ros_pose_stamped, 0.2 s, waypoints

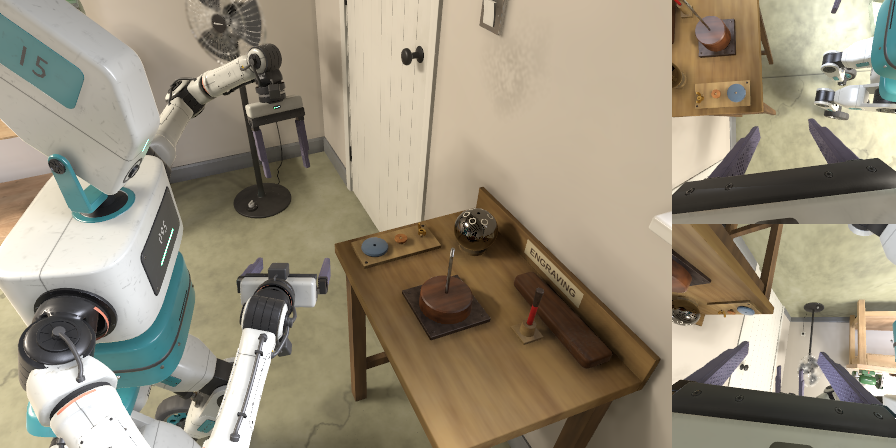R 366 43 191, 11 89 -44, -99 12 0, 128. L 353 348 235, 10 -28 -96, -94 -34 1, 90. Base. Camera 444 -673 872, 2 78 -63, 100 -6 -5
right_pose: {position: {x: 0.3657, y: 0.0434, z: 0.1913}, orientation: {x: -0.563, y: 0.634, z: 0.351, w: 0.399}}
right_gripper: {position: 0.1280}
left_pose: {position: {x: 0.3528, y: 0.3480, z: 0.2352}, orientation: {x: 0.810, y: -0.567, z: 0.121, w: 0.088}}
left_gripper: {position: 0.0900}
base: {forward: 0.0000, left: 0.0000, turn_left: 0.000}

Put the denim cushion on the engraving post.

right_pose: {position: {x: 0.3656, y: 0.0437, z: 0.1913}, orientation: {x: -0.563, y: 0.633, z: 0.351, w: 0.398}}
left_pose: {position: {x: 0.3527, y: 0.3481, z: 0.2354}, orientation: {x: 0.810, y: -0.567, z: 0.122, w: 0.087}}
base: {forward: 0.0000, left: 0.0000, turn_left: -0.112}
